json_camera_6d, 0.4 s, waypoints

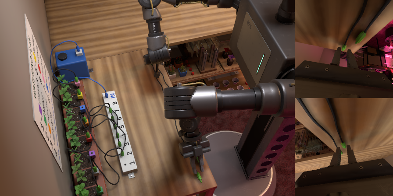R 24 -192 1611, -16 1 99, -96 22 -16, 19. L 200 282 1244, 18 95 26, 96 -23 17, 19. Camera 1196, -1 -61 -79
{"right": {"position": [0.024, -0.192, 1.611], "rotation": [0.220, 0.975, 0.026, -0.962, 0.221, -0.157], "gripper": 0.019}, "left": {"position": [0.200, 0.282, 1.244], "rotation": [-0.218, -0.223, 0.950, 0.958, -0.232, 0.166], "gripper": 0.019}}

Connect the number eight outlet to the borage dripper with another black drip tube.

{"right": {"position": [0.020, -0.192, 1.632], "rotation": [0.218, 0.976, 0.025, -0.963, 0.219, -0.157], "gripper": 0.019}, "left": {"position": [0.204, 0.304, 1.250], "rotation": [-0.213, -0.225, 0.951, 0.961, -0.224, 0.162], "gripper": 0.019}}
